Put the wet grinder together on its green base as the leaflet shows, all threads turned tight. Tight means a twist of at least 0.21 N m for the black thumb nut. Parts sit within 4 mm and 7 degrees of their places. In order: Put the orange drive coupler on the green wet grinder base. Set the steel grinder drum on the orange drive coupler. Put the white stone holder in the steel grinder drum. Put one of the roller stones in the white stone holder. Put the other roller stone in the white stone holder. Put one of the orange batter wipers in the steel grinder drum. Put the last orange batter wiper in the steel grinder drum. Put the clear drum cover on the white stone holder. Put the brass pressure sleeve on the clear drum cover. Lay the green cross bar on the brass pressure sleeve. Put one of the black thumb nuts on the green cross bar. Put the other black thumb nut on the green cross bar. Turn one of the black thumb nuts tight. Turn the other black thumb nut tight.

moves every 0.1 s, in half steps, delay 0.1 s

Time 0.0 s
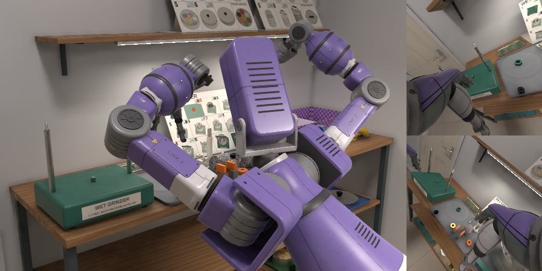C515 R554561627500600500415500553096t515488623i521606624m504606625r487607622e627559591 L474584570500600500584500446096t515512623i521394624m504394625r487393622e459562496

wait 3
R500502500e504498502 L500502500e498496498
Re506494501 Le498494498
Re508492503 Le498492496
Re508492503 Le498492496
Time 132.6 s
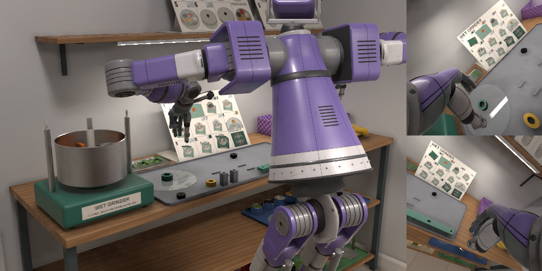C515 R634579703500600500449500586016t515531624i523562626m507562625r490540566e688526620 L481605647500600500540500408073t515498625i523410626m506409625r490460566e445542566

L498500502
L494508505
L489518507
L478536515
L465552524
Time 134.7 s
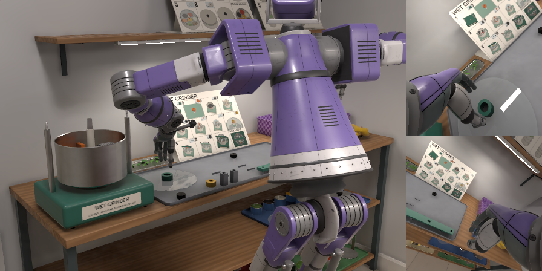C515 R634579703500600500449500586016t515531624i523562626m507562625r490540566e688526620 L466635658500600500541500409064t515494625i523414626m506415625r490460566e448554574

L500554500t500496500i501504500m500505500
L500538500t500496500i501504500m500505500
L500528498t500496500i500505500m500505500
L500514500t500496500i500505500m500505500
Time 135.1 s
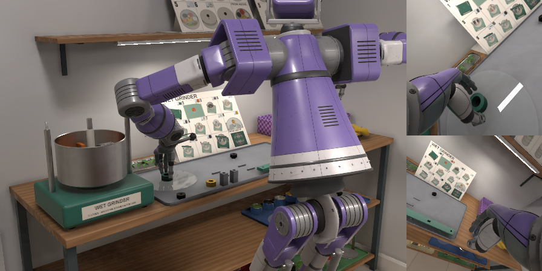C515 R634579703500600500449500586016t515531624i523562626m507562625r490540566e688526620 L466645658500600500541500409054t515489625i524419626m506421625r490460566e450559576

L500506500t500496500i500505500m500505500
Lt500496500i500506500m500505500
Lt500496500i500506500m500505500
Lt500496500i500506500m500501500
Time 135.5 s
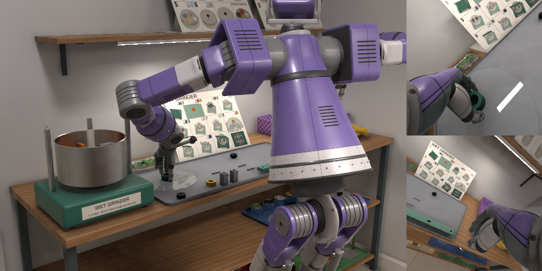C515 R634579703500600500449500586016t515531624i523562626m507562625r490540566e688526620 L466647658500600500541500409043t515484625i524426626m506426626r490460566e450559576

Lt500495500i500506500m500499500
Lt499500500i500503500
Lt500495499i499503499m500504499
L500498500t501490498i499505498m500507498r500500497
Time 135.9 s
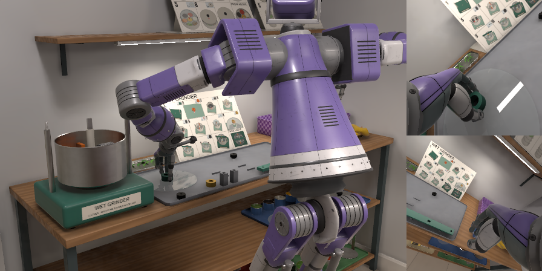C515 R634579703500600500449500586016t515531624i523562626m507562625r490540566e688526620 L466647658500600500541500409039t515482625i524429626m506428625r490460566e450559576

L500486500t501486497i499507498m500508498
L500470500r500500497
L498440500t501488498r500500497
L502414500t500491499i499505499m500505499e484454482
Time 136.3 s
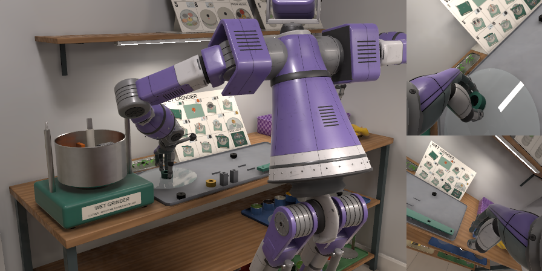C515 R634579703500600500449500586016t515531624i523562626m507562625r490540566e688526620 L466641658500600500541500409037t515481624i524430625m506429625r490460562e449556575

L502394498t501490499i499506499m500506499r500500497e481446478
L502388498t501488498i499507499r500499497e483446476
L502388496t501486498m500507498e487452473
L502384496m500506498r500499497e491452473
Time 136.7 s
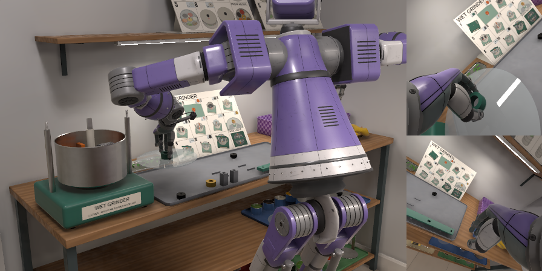C515 R634579703500600500449500586016t515531624i523562626m507562625r490540566e688526620 L466619658500600500541500409037t515482624i524430625m506429626r490459559e445546570

L501386492
L499384490r500499498
L499386488
L494386485
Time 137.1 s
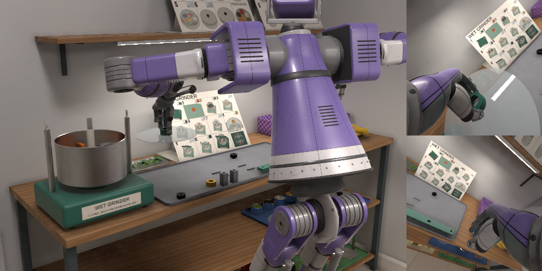C515 R634579703500600500449500586016t515531624i523562626m507562625r490540566e688526620 L466595655500600500541500409037t515481624i524430626m506429626r490458556e444537564

L490388481
L483390476
L472392469
L461396462
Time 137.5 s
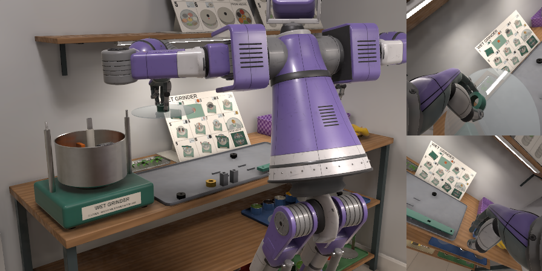C515 R634579703500600500449500586016t515531624i523562626m507562625r490540566e688526620 L462570649500600500541500409037t515481624i524430626m506429626r490458556e445531557

L448412452500500498500
L437428445
L426448434
L417466429
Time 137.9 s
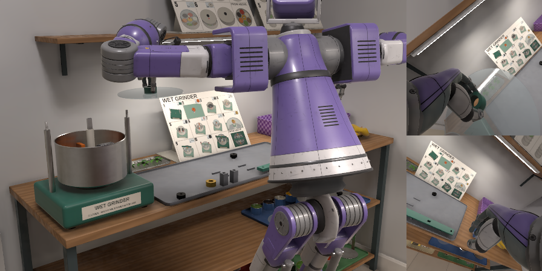C515 R634579703500600500449500586016t515531624i523562626m507562625r490540566e688526620 L451558639501600500540500408037t515481624i524430626m506429626r490458556e448528545

L413486425e526502429
L413500423498500500500
L415512425
L417522423
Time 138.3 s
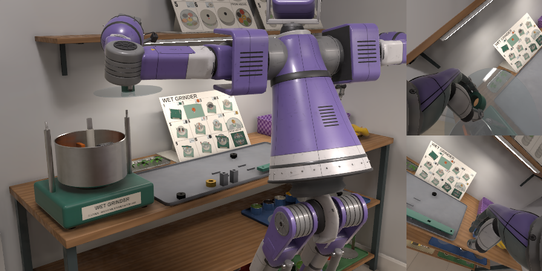C515 R634579703500600500449500586016t515531624i523562626m507562625r490540566e688526620 L433557624501600500540499408037t515481624i524430626m506429626r490458556e454528530

L421528425
L423532422
L429534428
L436534433e519508474
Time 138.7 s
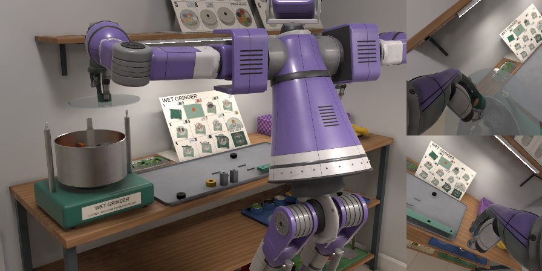C515 R634579703500600500449500586016t515531624i523562626m507562625r490540566e688526620 L416565607501600500540499408037t515481624i524430626m506429626r490458556e460528521

L452528449e512508484
L470518467e507506491
L486508485
L495500494
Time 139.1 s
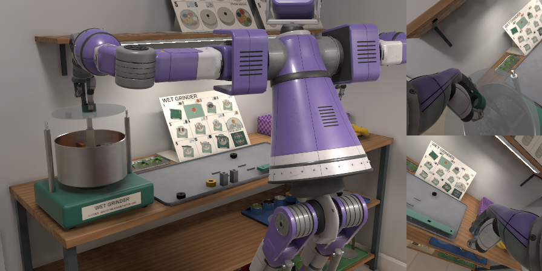C515 R634579703500600500449500586016t515531624i523562626m507562625r490540566e688526620 L410568601501600500540499408037t515481624i524430626m506429626r490458556e461529519

hold
hold
L502514502
L502532502
L502554502498500502500
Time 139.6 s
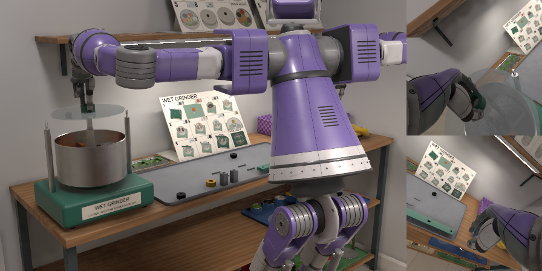C515 R634579703500600500449500586016t515531624i523562626m507562625r490540566e688526620 L410571601501600500540499408037t515481624i524430626m506429626r490458556e462529519

L500564502496500504500
L502558502
L502544502
L502534502
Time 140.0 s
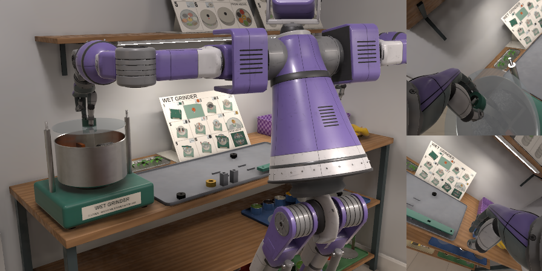C515 R634579703500600500449500586016t515531624i523562626m507562625r490540566e688526620 L411583601499600498540498408037t515481624i524430626m506429626r490458556e462529519

L500532500
L500528500
L500524500e498508502
L500514500
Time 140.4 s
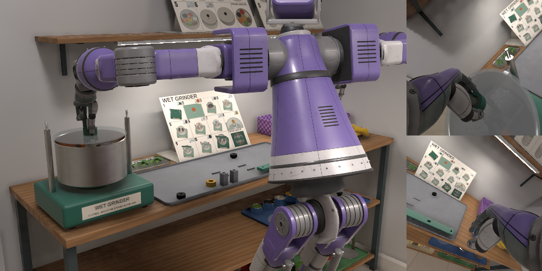C515 R634579703500600500449500586016t515531624i523562626m507562625r490540566e688526620 L411589601499600498540499409037t515482624i524430626m506429626r490458556e461529519

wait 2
L500502500t500490498i500505499m500505498r500499500
Lt500496500i500502500m500502500r500499500
L500500500t500501500i500499500m500499500r500501500
Lt500501500i500498500r500501500
Lt500502500i500498500m500498500
Lt500502500i500497500m500497500
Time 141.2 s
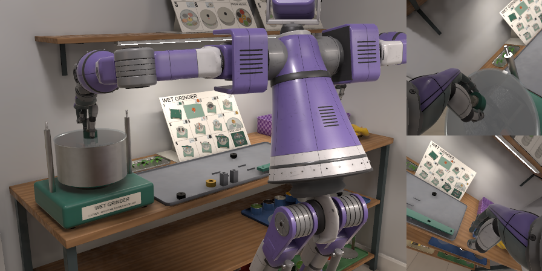C515 R634579703500600500449500586016t515531624i523562626m507562625r490540566e688526620 L411589601499600498540499409041t515484625i524428626m506428625r490458556e461530519

Lt500505500i499492500m500493500r500500502
Lt500509500i499485500m500488500r500501505
Lt500510500i499480499m500487500r500501505
Lt500506500i500483499r500501506
Li500492499r500501505
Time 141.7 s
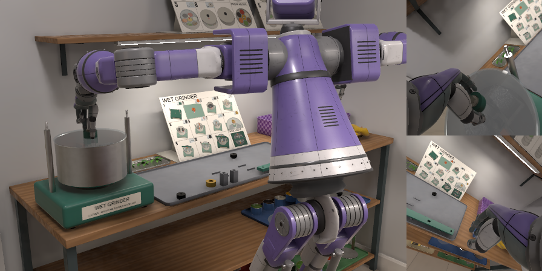C515 R634579703500600500449500586016t515531624i523562626m507562625r490540566e688526620 L411589601499600498540499409068t515494625i523409625m506414625r490459562e461530519

Li500502500r500501504
Li500506501
Lr500500501
L500496500
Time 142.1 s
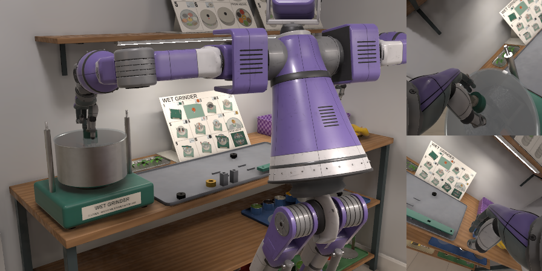C515 R634579703500600500449500586016t515531624i523562626m507562625r490540566e688526620 L411589601499600498540499409067t515494625i523411626m506412625r490460565e461530519

L500486500
L500472500
L500448500
L500430500
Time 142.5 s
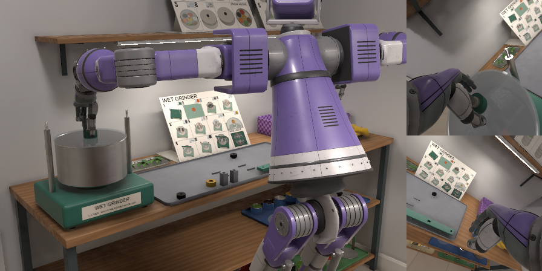C515 R634579703500600500449500586016t515531624i523562626m507562625r490540566e688526620 L411583601499600498540499408067t515494625i523412626m506412625r490460566e462529519

L504428504
L513438511500502500500
L535448528500506500500
L560460545500512498500e489504513
